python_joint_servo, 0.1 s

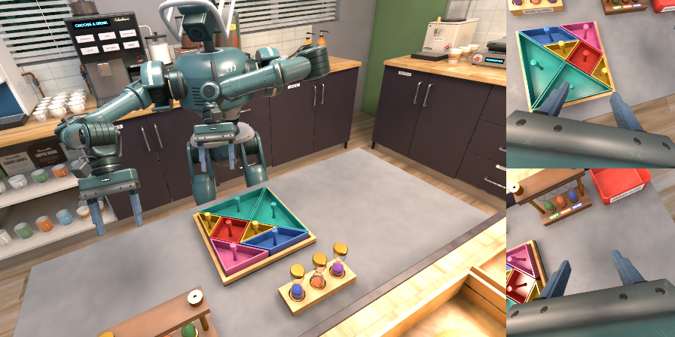R joints 72 49 -62 92 -118 78 33, 607 -276 157, 52 5 -85, 9 -100 0, 70. L joints 106 12 -99 111 -112 80 94, 443 -40 167, 54 -9 -84, -17 -99 0, 70. Torso joints 360. Base. Camera 1091 -29 561, -83 12 -54, 19 98 -8
right.servo_j([1.264, 0.858, -1.074, 1.610, -2.067, 1.368, 0.574])
right.gripper.move(0.070)
left.servo_j([1.842, 0.209, -1.734, 1.944, -1.948, 1.388, 1.637])
left.gripper.move(0.070)
torso.move(0.360)
base.move(0.000, 0.000, 0.000)

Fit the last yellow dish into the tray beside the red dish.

finish()
